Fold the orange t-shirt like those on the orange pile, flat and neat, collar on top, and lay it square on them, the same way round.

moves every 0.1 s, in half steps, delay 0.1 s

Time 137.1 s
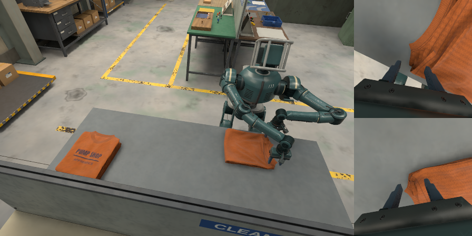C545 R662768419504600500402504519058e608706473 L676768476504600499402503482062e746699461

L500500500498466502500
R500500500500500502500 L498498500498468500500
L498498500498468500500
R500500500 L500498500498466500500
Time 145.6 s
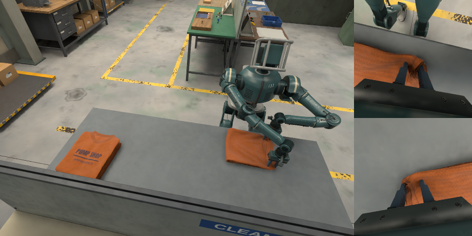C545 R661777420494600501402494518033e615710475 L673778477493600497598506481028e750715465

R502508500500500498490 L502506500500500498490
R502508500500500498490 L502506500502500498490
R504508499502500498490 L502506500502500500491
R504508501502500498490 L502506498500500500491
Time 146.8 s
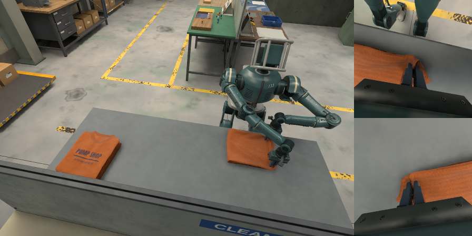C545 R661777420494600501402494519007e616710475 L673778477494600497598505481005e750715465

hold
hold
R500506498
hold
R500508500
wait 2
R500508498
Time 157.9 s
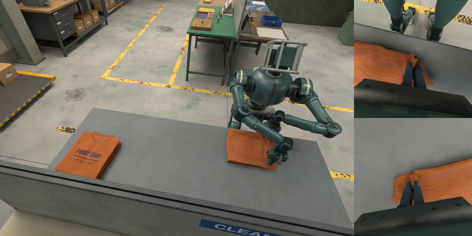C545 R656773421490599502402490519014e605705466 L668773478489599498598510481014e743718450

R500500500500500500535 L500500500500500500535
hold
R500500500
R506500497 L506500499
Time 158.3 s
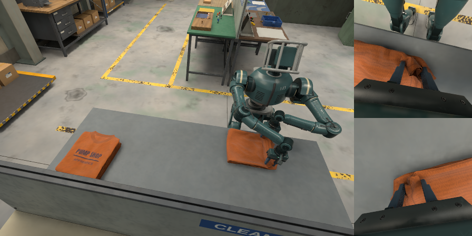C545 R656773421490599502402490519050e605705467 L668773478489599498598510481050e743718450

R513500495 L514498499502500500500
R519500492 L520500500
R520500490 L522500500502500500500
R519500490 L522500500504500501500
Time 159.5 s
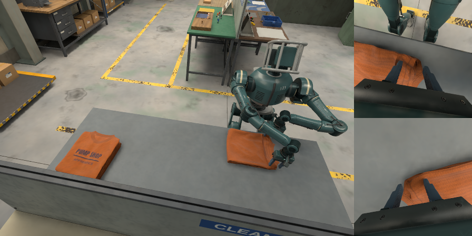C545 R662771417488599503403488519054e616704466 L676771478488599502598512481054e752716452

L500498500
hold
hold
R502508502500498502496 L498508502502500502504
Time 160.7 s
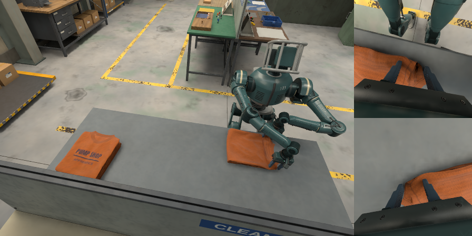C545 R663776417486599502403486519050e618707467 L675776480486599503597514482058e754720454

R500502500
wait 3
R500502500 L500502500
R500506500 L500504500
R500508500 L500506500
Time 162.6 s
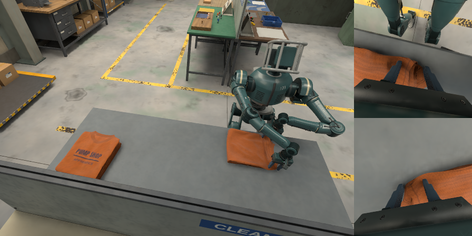C545 R663778417486599502403486519050e619708467 L675778480486599502597514481058e753721454

R498508500500500502490 L498506500502500502490
R502510500500500500490 L500506498502500500490
R502508500500500498490 L502506498502500500490
L502506500500500498493
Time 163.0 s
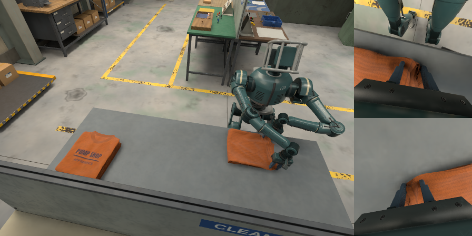C545 R662778417485599502403485519030e619708467 L674778480485599503597515481038e753722454

hold
L504508499
hold
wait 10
R504510499502498498490 L504508499502500498490
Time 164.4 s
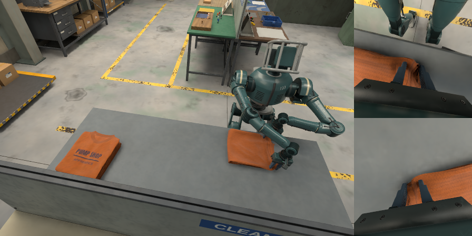C545 R662777417486599502403485519029e619708467 L674778480485599502597515481033e753722454

R502510500502498502500 L504508499502500500490
R502510502501500506500 L504506499503498504490
R502510502501500506497 L502508500503498506500
R500510500501500508500 L502508500501500506497
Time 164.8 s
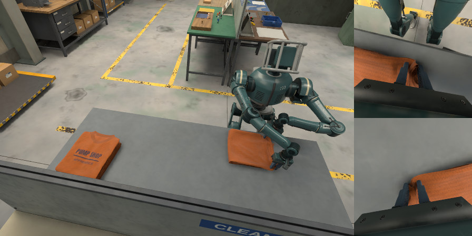C545 R662777417482598503403482518019e621708467 L674778480482598503597519482022e756722455

R500510500 L502508500501500504500
hold
hold
hold
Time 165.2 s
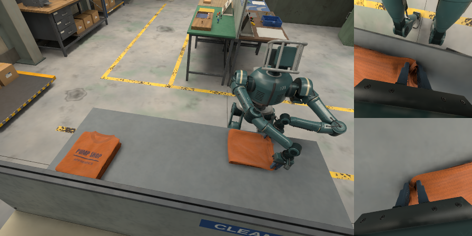C545 R662777417479598504404479518019e623708467 L674778480478598504596522482021e757722456

R500508500500500500490 L502508500502500498490
R500510500500500500490 L502508500502500498490
R500510500500500500490 L504508499502500498493
R502510500500500498494 L504508499502500498494
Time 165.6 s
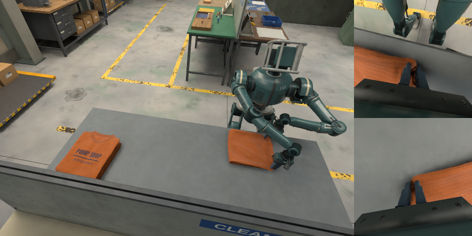C545 R662777417479598504404478518011e624708468 L674778480478598504596522481012e757722456

R502510500500500498494 L504508499502500498494
hold
hold
hold
R502508500
hold
R500510500
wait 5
R500504500502500498500 L504502499501498496500
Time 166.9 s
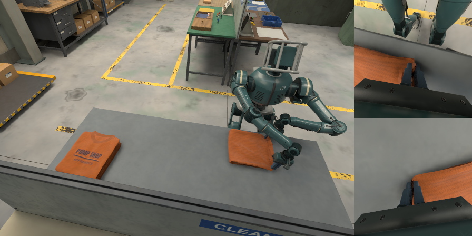C545 R662777417479598503404479518006e623708467 L674778480478598504596522481008e757722456

R500498500501500496500 L502496500501498494500
R496492501 L498490502499500494500
R494486501499502496500 L496486503499500494500
R494482501499502496490 L496482503
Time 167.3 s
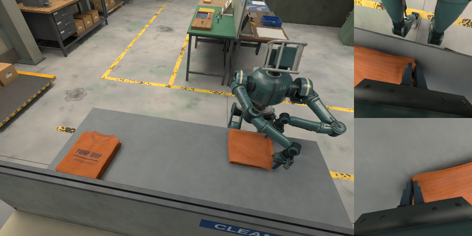C545 R662775417482598504403481518006e620707467 L674776480482598504597518482008e754721454

R492482500499500496500 L494480501499500496500
R492480501499500496500 L492478501499500494500
R490478502499500496500 L490478502
R488476500499500496500 L486476503499500496500
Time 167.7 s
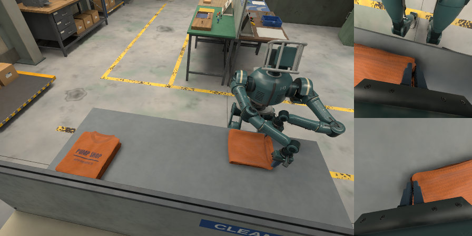C545 R660771417485599503403484518005e615704466 L672771480485599503597515482008e750719452

R486476501499500496500 L484476503499500494500
R482474503499500494500 L482474503
R480472504 L482470503501500496500
R480470504501500496500 L480470504501500494500
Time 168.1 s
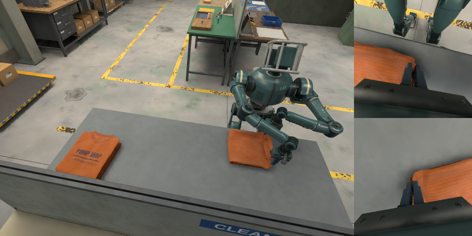C545 R656764418488599502402488518005e608701466 L668765481489599503598512482008e742716449

R480472504501500496500 L480472504
R486482501 L489482504500500498500
hold
L500500500
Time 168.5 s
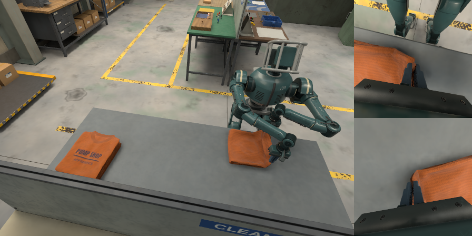C545 R653760419490599503402490518005e604699466 L665761482491600502598509482008e737713447

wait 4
R500502500
hold
hold
hold
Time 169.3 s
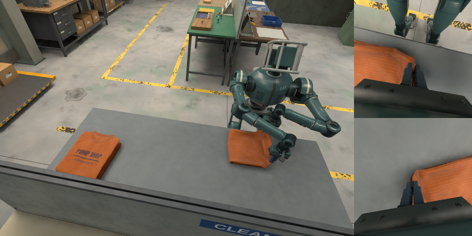C545 R653761419490599503402489518005e604699466 L665761481491600502598509482008e737714447

R486480503497500496500 L486480503500500498500
R472460505497502493500 L472462505499500494500
R467452506499502492500 L469456506499500492500
R471454506499500494500 L471456506499500494500
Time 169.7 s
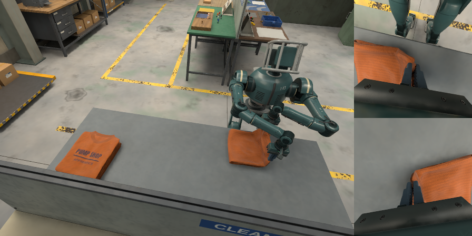C545 R649754420494600501402494519005e596695468 L661754482494600502598506482008e729709445

R472456505499500494500 L472456505499500494500
R472454505499500492500 L472456505499500494500
R472456505499500492500 L472456505499500494500e455458500
R474456503499500494500 L474456505499502494500
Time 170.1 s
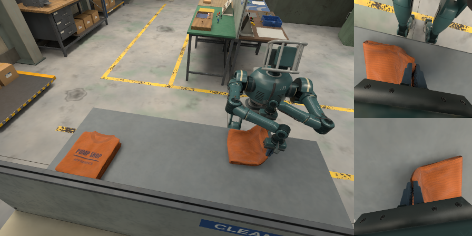C545 R642744421499600500402499519005e587691470 L654744483499600501598501482008e718702445

R476458503499500494500 L474458505499500494500e464438505
R476458504499500494500 L474458503499500494500e469438506
R474456505499500494500 L474458503499500494500e467444510
R474458505499500492500 L476458504499500492500e466442515
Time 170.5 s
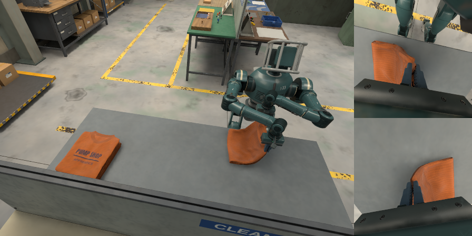C545 R637734422503600499402504519005e581687473 L649735484503600500598497481008e711689446

R478456502499500492500 L478458504499500494500e470448516
R478460502501500494500 L478460504499500494500e475450517
R480460500499502494500 L480458502499500494500e477448519
R482458499499502492500 L482460501499500494500e477454521
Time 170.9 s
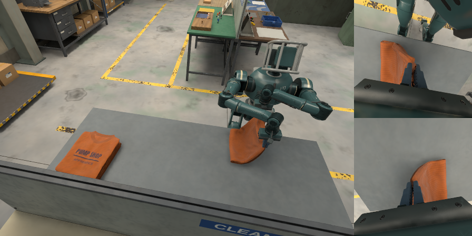C545 R632725422509600498402509519005e576684476 L644725485508600499598491481008e705677450

R484460501499500492500 L484460503499500492500e480454522
R486460501499500494500 L486460501499500492500e482450524
R486458501499500494500 L485460499499500494500e482458524
R485460499499500492500 L485462499499500494500e484460525
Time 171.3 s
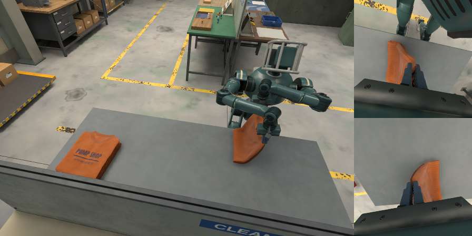C545 R629716423514599497403514519005e573681478 L640716485514599497597486481008e701667455

R487462498499500492500 L485462499499500494500e485454529
R489460498499500494500 L488460500499500492500e488454531
R491462498499500494500 L492462500499500492500e490454532
R493464495499502494500 L495464497499500494500e496456533
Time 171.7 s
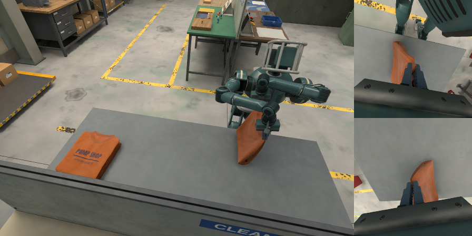C545 R626707423519598496404520519005e572678480 L638708485519598497596481481008e698657462

R493464493499506494500 L501464494497504494500e500460531
R497464493497508493500 L504464491497510494500e502462530
R497464493497510493500 L510464488499512494500e508464529
R497466493499512492500 L516466487499510492500e511466526
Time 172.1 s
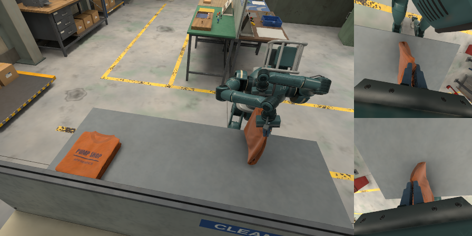C545 R625699421524597493406525524005e572676481 L639700483523597494594476476008e699648469

R496466491499512494500 L521466484499510492500e515466526
R496466491497512494500 L523466483499512494500e519468525
R499468492497512493500 L527468483497512494500e523470524
R499470492499510492500 L529470482497510493500e525474522
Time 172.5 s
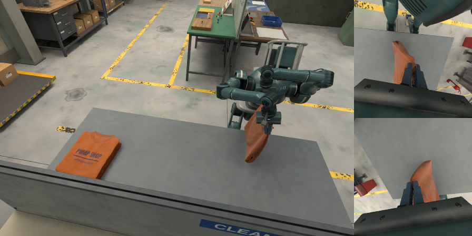C545 R624692419528595489410530532005e573673481 L644692479527596490590471469008e703641474

R499482494499506496500 L520482490e515484513
hold
L500500500
hold
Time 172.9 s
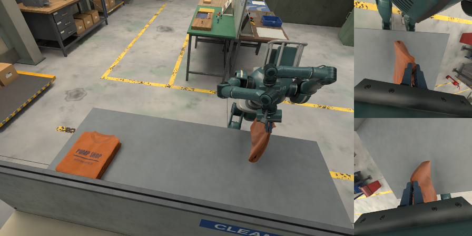C545 R624689419529595488411532534005e574672482 L647690478529595489589469467008e705639476

hold
hold
hold
hold
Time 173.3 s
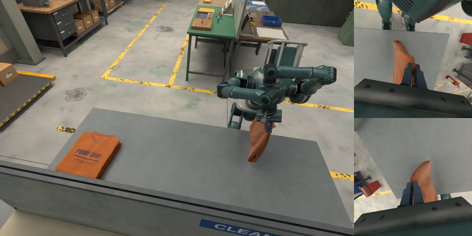C545 R624689419529595488411531534005e574672482 L646690478529595489589469467008e705639476

hold
hold
hold
hold
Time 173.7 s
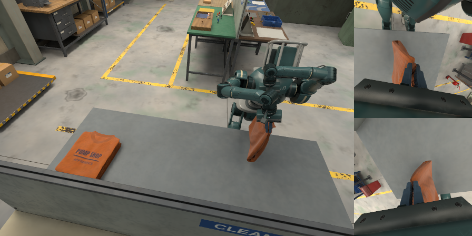C545 R624689419529595489411531534005e574672482 L646690478529595489589469467008e705639476

hold
hold
hold
hold
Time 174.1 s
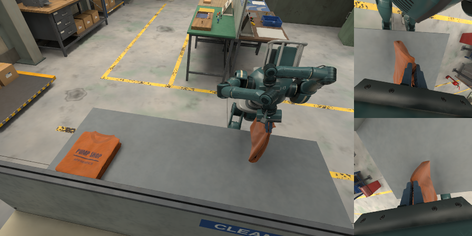C545 R624689419529595489411531534005e574672482 L646690478529595489589469467008e705639476

hold
R499492496499510496500 L518492488499512496500e516490507
R499486494497520494500 L536486477497522494500e533480512
R501484496497524493500 L543486471497522493500e538484509
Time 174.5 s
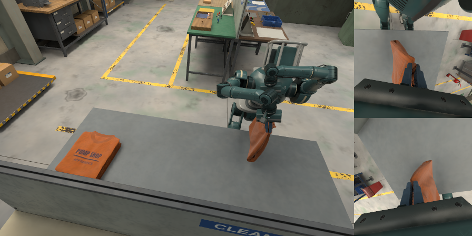C545 R624688418530594485415534540005e573671482 L650688476530594485585467460008e709637477

R501486496497524493500 L543486471497522493500e538486509
R499486494497524493500 L543486469497524493500e541484513
R501486496497522494500 L543486469495524493500e542490506
R504490497495522495500 L545488467495522493500e542498498
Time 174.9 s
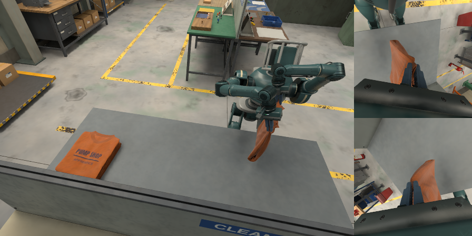C545 R624685417532592478425539553005e571670484 L660686469532592477575461447008e717634479

R501492496495522493500 L546490465497522493500e544494504
R501492496495524493500 L546492465495524493500e547490511
R506492499495524495500 L544492465493524495500e550496507
R511492502495524495500 L546492463493524495500
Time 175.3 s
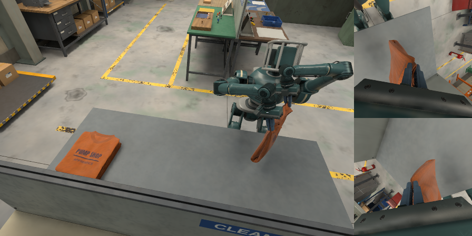C545 R625683416531590468437544564005e568670486 L670684461531590468563455436008e728633480

R513492502495524495500 L549492460495524495500
R515494503493526495500 L549494460495526495500
R517494505493526495500 L547494460493526495500
R520494506493524493500 L547494458493524495500
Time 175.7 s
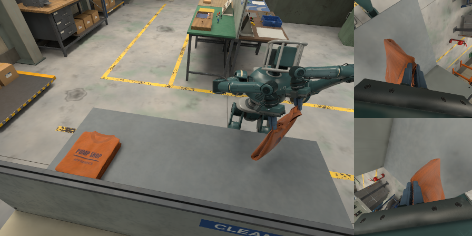C545 R628682417527587458452550572005e567668488 L681682452527587458548450427008e741637478

R518496507495524495500 L545496459493524495500
R518498507495524497500 L543498459493524495500
R522498508493524497500 L543498459493524497500e556524504
R524496510493524497500 L543498459493524497500e558526507
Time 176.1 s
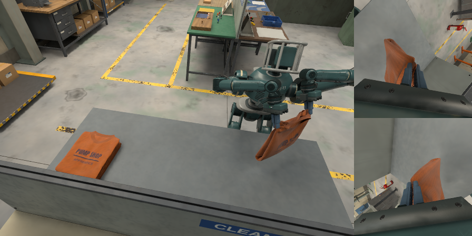C545 R632681419521584449468555577005e568666489 L691682443521584450532445423008e754643477

R525496512493524497500 L543496459493524497500
R525498512493524497500 L539498460493524497500
R525498512493524497500 L537498460493524497500
R525498512494522499500 L534498463494524499500
